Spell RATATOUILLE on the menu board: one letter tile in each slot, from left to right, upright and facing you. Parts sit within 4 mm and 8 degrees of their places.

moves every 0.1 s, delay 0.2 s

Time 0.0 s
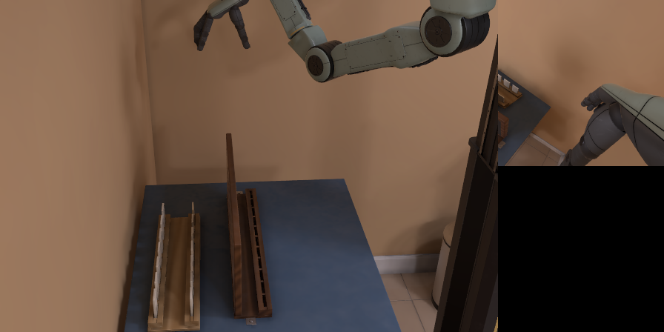C530 R480657699500600500400500493115t519487648i527625649m505626650r484626645e553654655

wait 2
Ri501500500m501500500r500488501
Ri502500500m502500500r500451492
Ri503500500m502500500r502430465
Rm502500500r503439437
Rr504471444
hold
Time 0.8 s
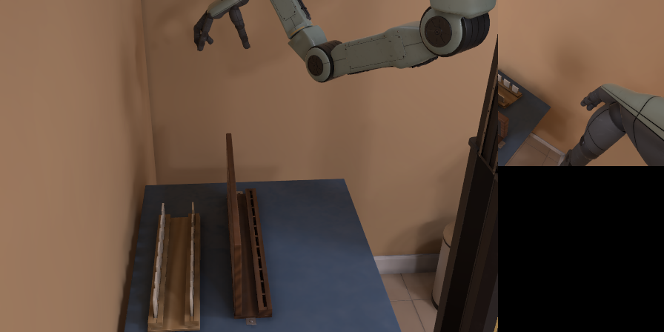C530 R480657699500600500400500493115t519487648i530625649m507626650r483564625e553654655

Rr500500491
Ri500499500
R497504495498502498500t500504501i500494501m500496500
R492512487495505496500t500507501i500491501m500493500
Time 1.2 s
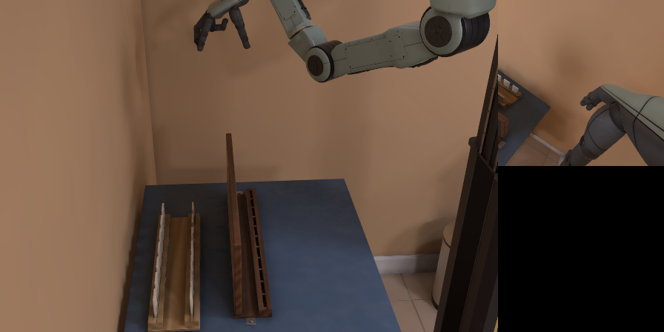C530 R480657699500600500400500493115t519487647i530625649m508626650r487549581e553654655

R486520477491508493500t500510501i500489500m500490500
R481526469489511490500t500510500i500489500m500489500
R479529465488514488500t500510500i500490500m500489500
R478532462488515487500t500511500i501490500m500489500
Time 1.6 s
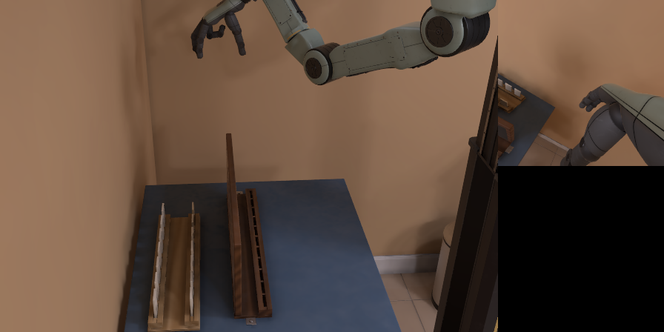C530 R476663691508599489400508502101t520496649i530613650m508617650r487549580e549655650

R479533461489516486500t500511500i501489500m500489500
R480533461490516485500t500512500i500489500m500489500
R480532460491516485500t500511500i500489500m500489500
R481532459492517484500t500510500i500489500m500489500
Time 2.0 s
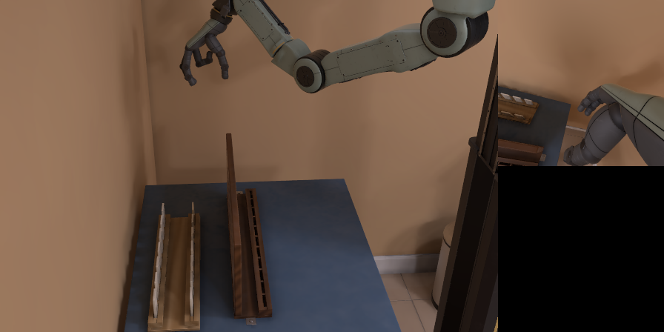C530 R467678673524592468408531522074t520509649i531600650m508603650r487549580e542657640

R483532458494518482500t500510500i500489500m500489500
R485532457496518481500t500509500i500489500m500489500
R487531456497518481500t500509500i500494500m500489500
R490529455499518480500t500510500i500494500m500495500
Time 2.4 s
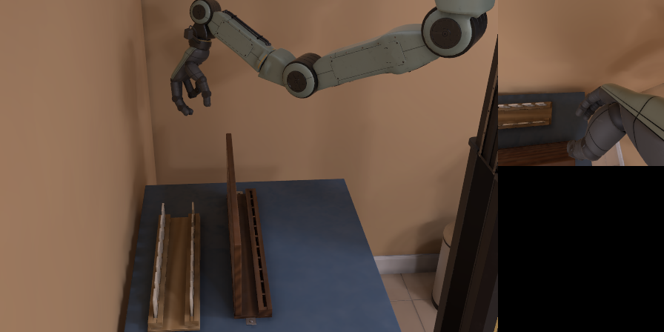C530 R460692654536579450429558539048t520521649i531586650m508589650r487549580e533654631

R493527454502517480500t500503500i500497500m500495500
R495526453505517481500t500504500
R497523458506516483500t500502499i500498499r500500499
R499517466506512487500t500510498i499495499m500496499r500500497
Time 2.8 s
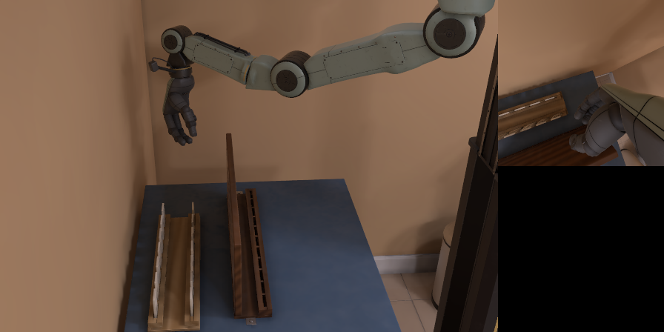C530 R457704633543566439463575555031t520530649i531579650m508581650r487549580e525649620

R500512475505509491500t500502500i500501500m501500500r500500499
R500509482504507494500t500503500i500499500m500498499
R500505489503504497500t500497501i500503500m500501500
Ri500501500r500500501
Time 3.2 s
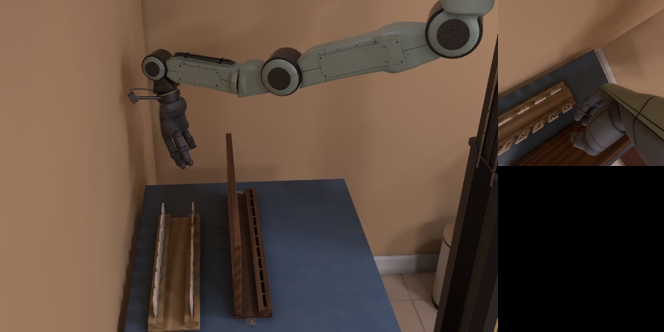C530 R456712619544563436488575565023t520535648i530577650m508578650r487549578e520643612

R500500499
hold
hold
R500502499499501501500
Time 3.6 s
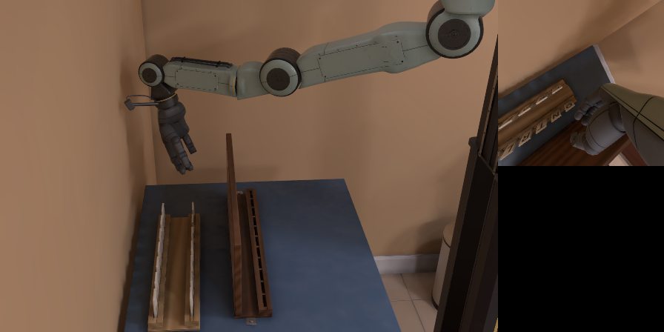C530 R456712617544564436491574567026t520534649i531579650m508579649r487549580e520644611

R499506497498504503500
R499511494496507505500
R500513492495510507500
R500515487494515507500
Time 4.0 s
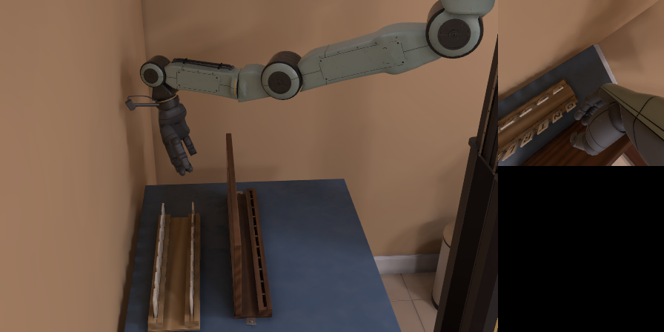C530 R456714615539563433491575566026t520533649i531579650m508579649r487549580e523651611

R500517481494522504500
R499516477494526499500
R498513474495527493500
R497511473495527488500
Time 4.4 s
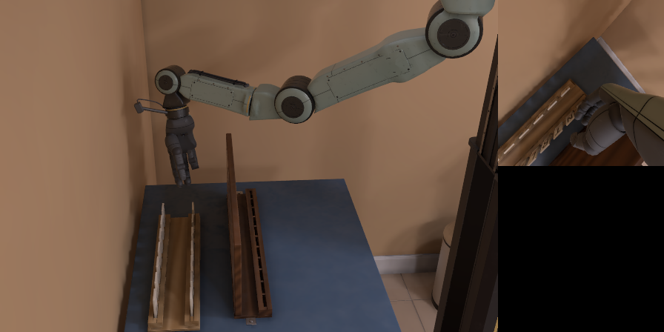C530 R455721608514560421503579561026t520533649i531579650m508579649r487549580e533667610

R497510474496527486500
R498508475497526484500
R499506476497525482500
R500505476498523481500
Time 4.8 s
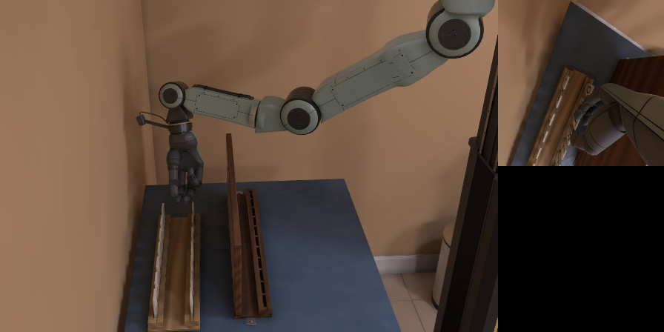C530 R452726596490554417540579546026t520533649i531579650m508579649r487549580e532668606

R502505476500522479500
R504504476502522478500
R506504477503521478500
R510506478505519478500
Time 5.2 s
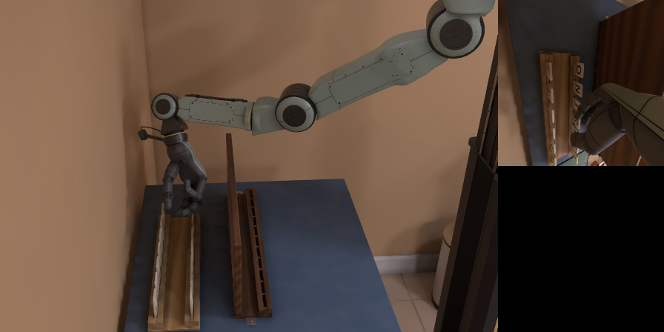C530 R452728585478558422575561524026t520533649i531579650m508579649r487549580e527662602

R513508478508518478500
R516511481510514481500
R516512484511510485500
R515512488510506488500
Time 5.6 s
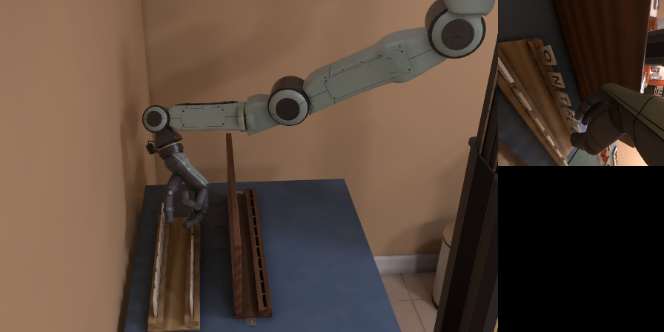C530 R457732576478573436595531503026t520533649i531579650m508579649r487549580e523657596

R512511492509503492500
R508507496506502496500
R504504499502501498500
hold
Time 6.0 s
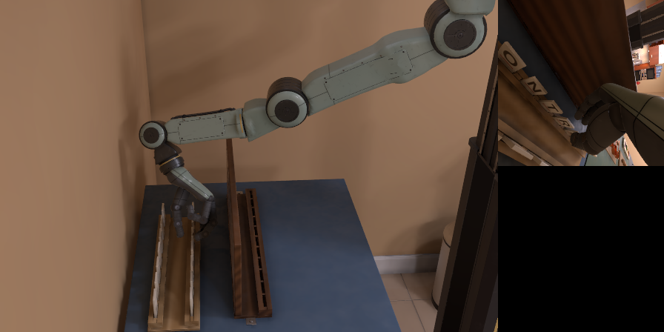C530 R463738572485585449599516498026t520533649i531579650m508579649r487549580e524658592

hold
R500501500i500501500
R500508499500501502500t500504500i500497500m500497500
R500515499500502503500t500505500i500496500m500496500
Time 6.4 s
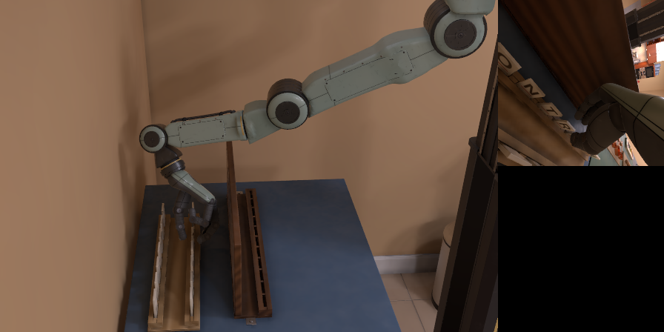C530 R464739572486585450599515498026t520533649i531579650m508579649r487549580e523656592

R501518499500502503500m500496500
R500516500500501504500t500504500i500496500m500496500
R500512500500501503500t500504500i500496500m500496500
R500506500i500496500m500496500
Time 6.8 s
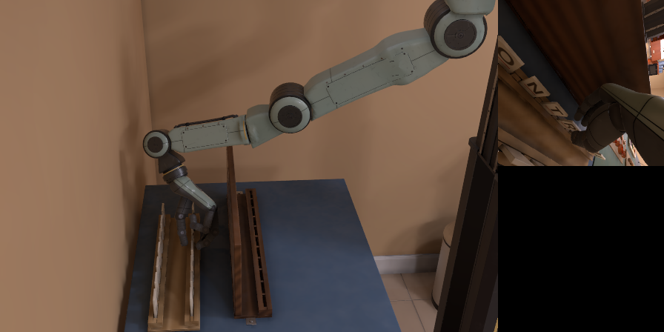C530 R464745571481585450598519496018t520538649i531575650m508575649r487549580e526661592

Rt500504500i500496500m500496500
Rt500504500i500496500m500496500
Rt499504500i500496500m500496500
Rt499504500i500495500m500496500
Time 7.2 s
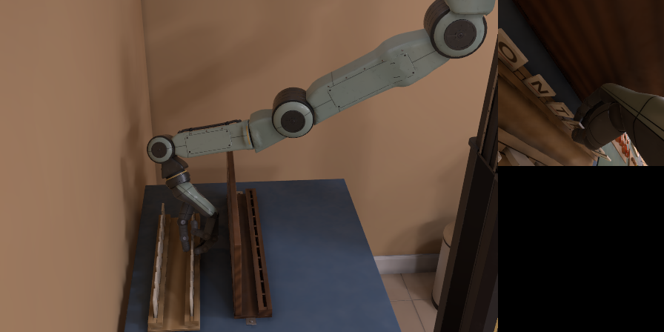C530 R463747571479584450598521495009t520542649i531571650m508570650r487549580e526662592

Rt500504500i500495500m500495500
R500499500t500501500i500499500m500500499
R499492500500499499500t501505498i499499499m500499499r500500499
R499483500499498497500t501510496i499498498m500498498r500500496
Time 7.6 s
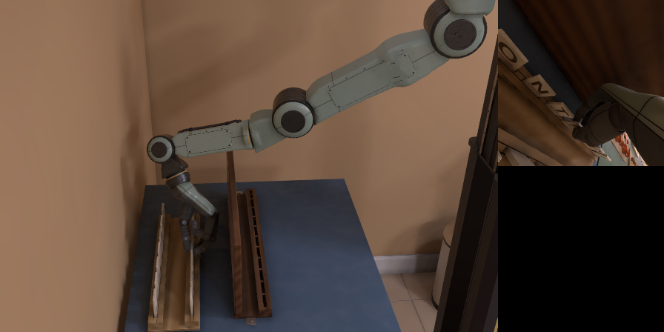C530 R463747572479584450598521495003t519544649i531566650m508566650r487549580e526662592

R497475498497498497500t501511496i499496498m500496498
R495472494493497499500t501508497m500495498r500500496
R492475484484494505500i499495498r500500497
R489480476478492512500r500500497
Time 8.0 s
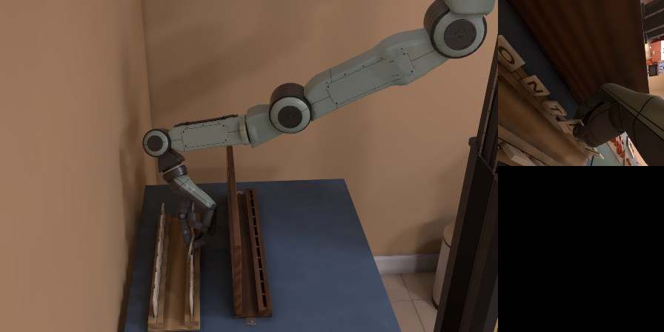C530 R463739571483583447598518497001t520547648i531567650m508567649r487549576e523658592

R489485473478490517500r500500497
R491489473481488520500r500501497
R494491476486487521500
R496491479491487522500r500501497
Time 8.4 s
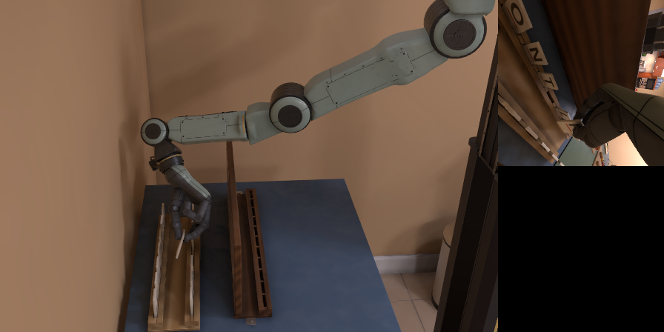C530 R458730559479560423593536503001t520547648i530567649m509566649r487549572e527663592

R498490482494487522500
R501490484497487522500
R503489484498487523500t500508498r499501498
R505487485500487524500
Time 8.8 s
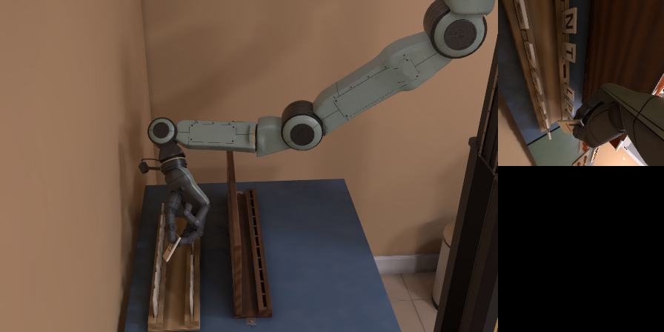C530 R456724550480542412574566514001t520547648i530567649m509566649r487550569e535674589

R507485485502487525500
R509484484504486525500
R511482484506485525500
R513481484507484526500
